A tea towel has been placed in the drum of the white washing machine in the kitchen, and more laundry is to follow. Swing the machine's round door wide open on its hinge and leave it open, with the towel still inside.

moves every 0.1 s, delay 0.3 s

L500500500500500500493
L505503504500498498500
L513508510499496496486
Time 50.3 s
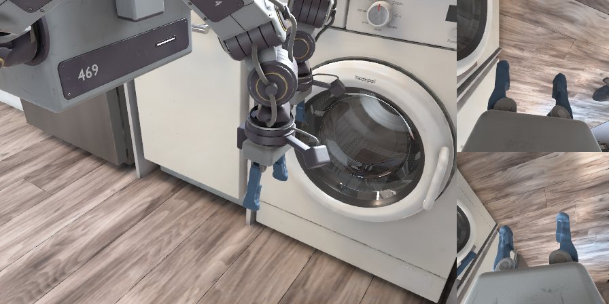C533 R513602377500600500443500418072e478503354 L533614449500600500443500418072e539499448

L525516518498492492500
L538523525498488489486
L548526527498485486500
L554527525497483484492
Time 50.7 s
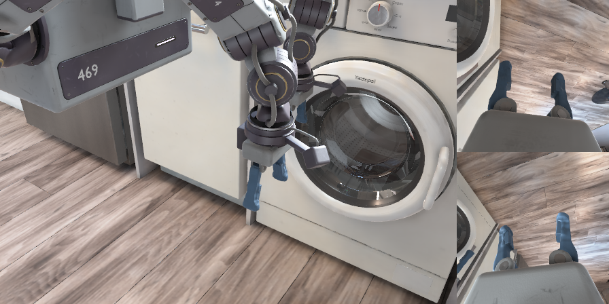C533 R513602377500600500443500418072e478503354 L536617452504600499446501416058e541501450

L557525519497482483500
L559522512497482483500
L561519503497482483500
L563517496497482482500
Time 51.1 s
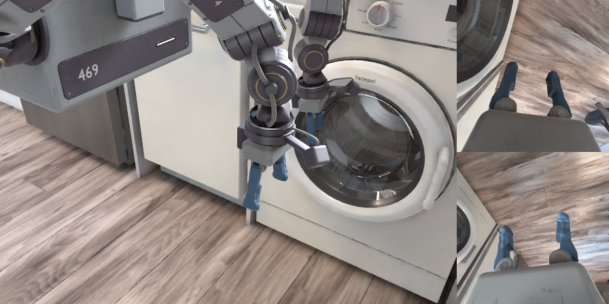C533 R513602377500600500443500418072e478503354 L553626459520598498463506407044e546511458

L564514487497483482500
L564511480497483483500
L563507472497483483500
L561504466497483484500
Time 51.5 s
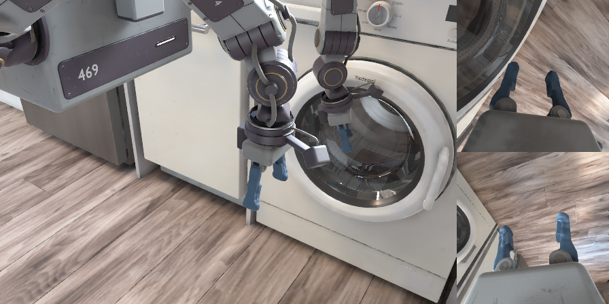C533 R513602377500600500443500418072e478503354 L573632459538592501484508402044e550520458

L559501460497484484500
L556499456497484484500
L546497459497485486500
L533497467497487488500
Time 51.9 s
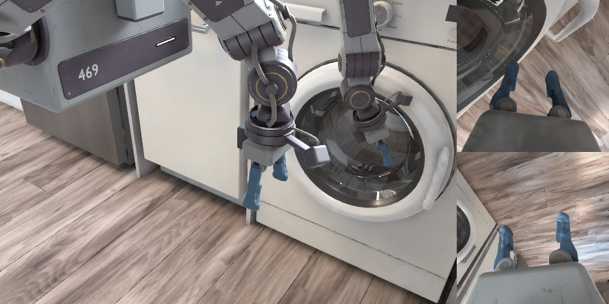C533 R513602377500600500443500418072e478503354 L594634449554584507504506400044e551528450

L519497478498491491500
L509498488
hold
hold
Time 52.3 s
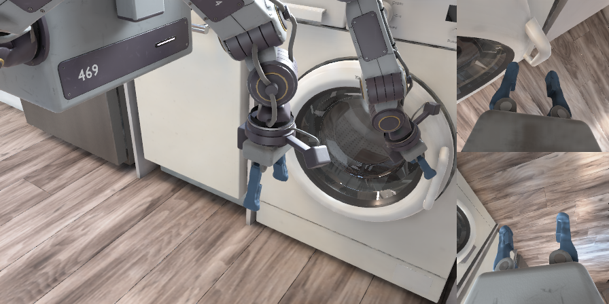C533 R513602377500600500443500418072e478503354 L607634438563576513519501402044e550536442

hold
L500500500
L502502501
L508508502
L515515503500500500493
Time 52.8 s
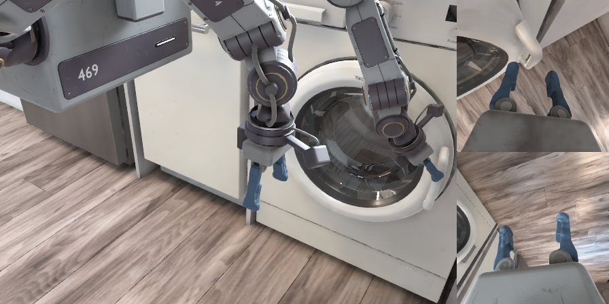C533 R513602377500600500443500418072e478503354 L608633437565575514521500402044e549537441

L519521504
L520522504500500500483
L516518503
L512513502
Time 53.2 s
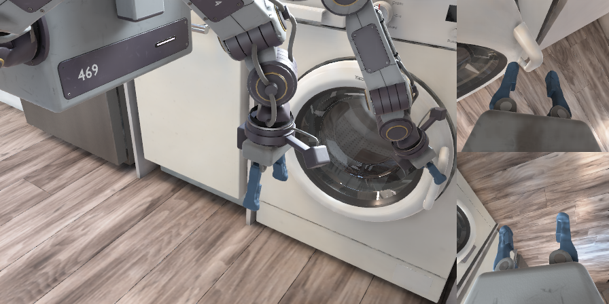C533 R513602377500600500443500418072e478503354 L611637438565575514521500402042e549543440

hold
L503503500
hold
L500500500500500500472
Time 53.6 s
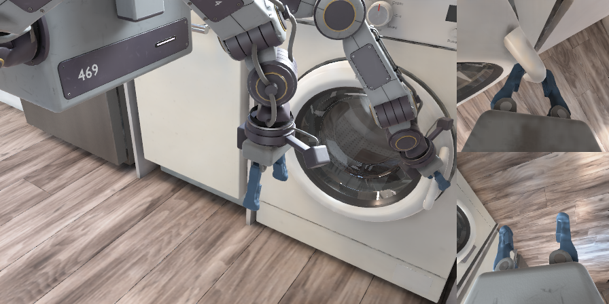C533 R513602377500600500443500418072e478503354 L616642439565575514521500402027e548551440

hold
hold
hold
hold
hold
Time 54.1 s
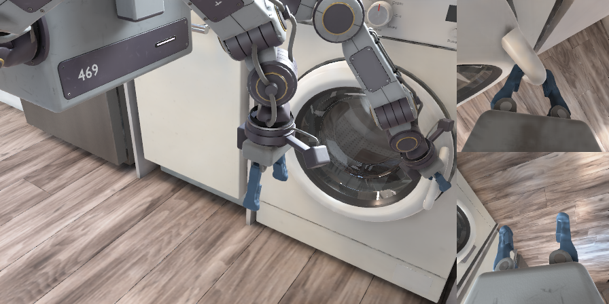C533 R513602377500600500443500418072e478503354 L616643439565575514521500402023e548551441

hold
hold
L500500499
L497500496500502500500
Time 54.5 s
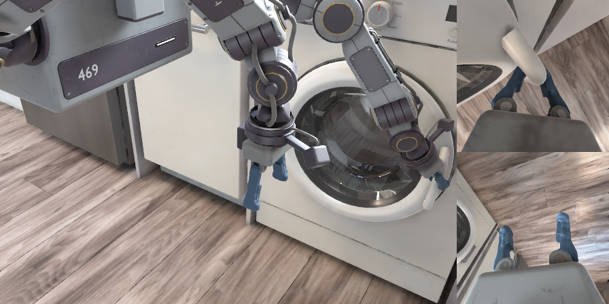C533 R513602377500600500443500418072e478503354 L616643439564575514521500402018e548551441

L492500491500504500500
L484500483500507500500
L475500474500510500500
L464501465500512500500
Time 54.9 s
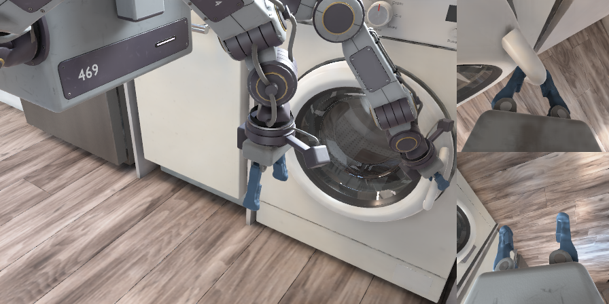C533 R513602377500600500443500418072e478503354 L615643438565575514520500402018e548551440

L456501461500514501500
L451501461500514501500
L448501462500514501500
L445501464500514501500
